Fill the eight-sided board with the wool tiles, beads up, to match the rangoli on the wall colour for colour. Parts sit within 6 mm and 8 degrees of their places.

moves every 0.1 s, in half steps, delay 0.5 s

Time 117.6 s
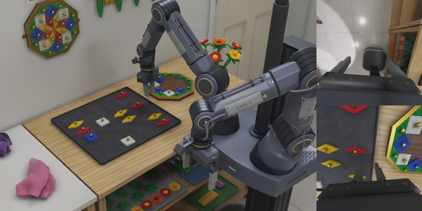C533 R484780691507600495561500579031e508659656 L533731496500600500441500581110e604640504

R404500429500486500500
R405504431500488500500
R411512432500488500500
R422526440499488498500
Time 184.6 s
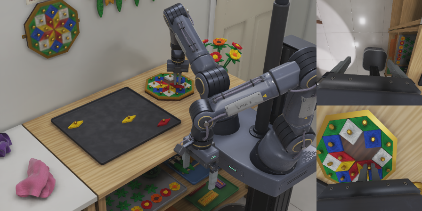C533 R527791736500600500600500492011e521675682 L533731496500600500441500581110e604640504

hold
hold
R502500499500500500520
hold
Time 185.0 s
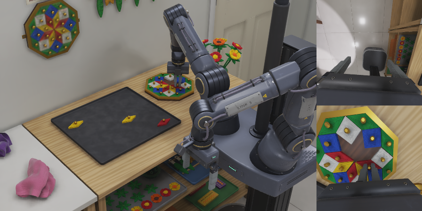C533 R528792735500600500600500492011e521676683 L533731496500600500441500581110e604640504

hold
hold
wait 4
R502484499
R501462497
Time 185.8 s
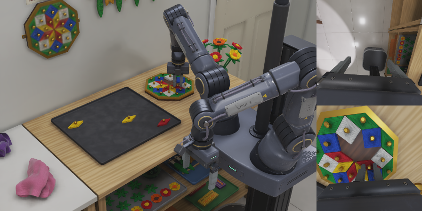C533 R528792735500600500600500492031e521676683 L533731496500600500441500581110e604640504

R493438483500496500500
R480424459500488500500
R463428431500478500500
R450444413500468500500
R441464404500462500500
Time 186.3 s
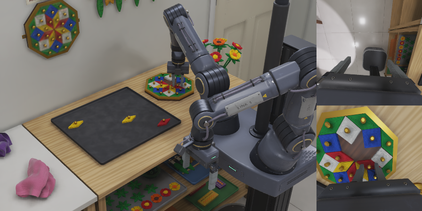C533 R527788735500600500600500492031e521673682 L533731496500600500441500581110e604640504

R438478402498460501500
R436486403498462501500
R433490402500460500500
R430494404499460498500
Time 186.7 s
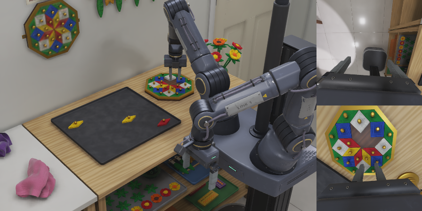C533 R519775721500600501599500510031e521660669 L533731496500600500441500581110e604640504

R428498409499462498500
R424502411500462500500
R422506410498460501500e489498481
R421510413498462501500
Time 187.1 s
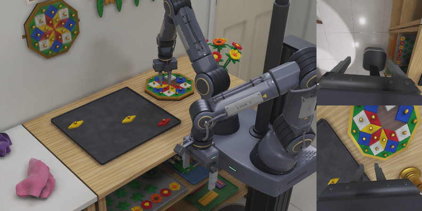C533 R505772701500600501593500538031e521651658 L533731496500600500441500581110e604640504

R420518416498462501500
R422530424500462500500
R424546432500460500500
R438560445501464502500
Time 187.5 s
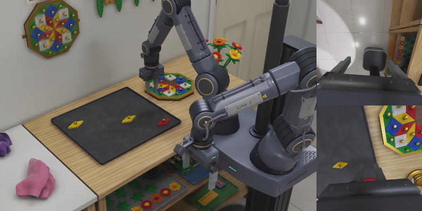C533 R488773683500600500579500562031e519649652 L533731496500600500441500581110e604640504

R459568463499472503500
R481562481499484503500
R495546496500494500500
R502526499500498500500
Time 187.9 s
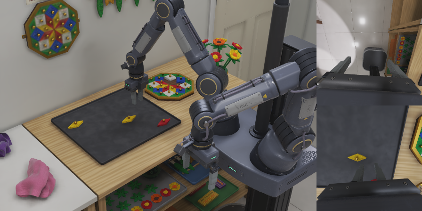C533 R472781668501600500559499581031e510654649 L533731496500600500441500581110e604640504

R503510501
hold
hold
R502498499500500500477
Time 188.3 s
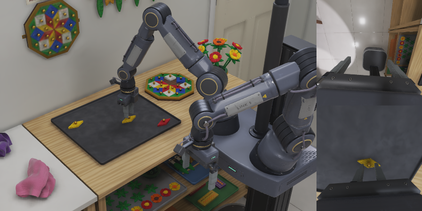C533 R468793664501600500550500587031e500663650 L533731496500600500441500581110e604640504

hold
hold
hold
hold
hold
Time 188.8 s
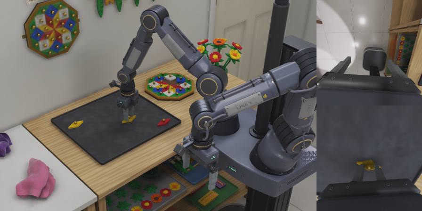C533 R468793664500600500550500587031e499664651 L533731496500600500441500581110e604640504

R503486501501500502496
R504464503
R512444518500502500500
R527434542500504500500
R542442568498508501500
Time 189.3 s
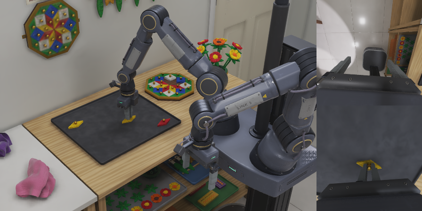C533 R468793664501600500550500587011e499664651 L533731496500600500441500581110e604640504

R555460584500510500500
R561480592500512500500
R566492596500514500500
R568498595500514500500
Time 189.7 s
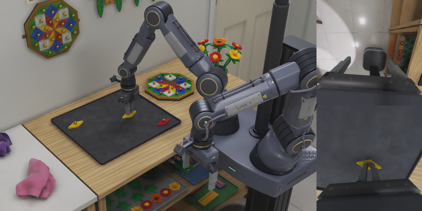C533 R470784668500600500551500586011e506658650 L533731496500600500441500581110e604640504

R569500594500514500500
R568500593500514500500
R566498592502514499500
R568498591502514499500
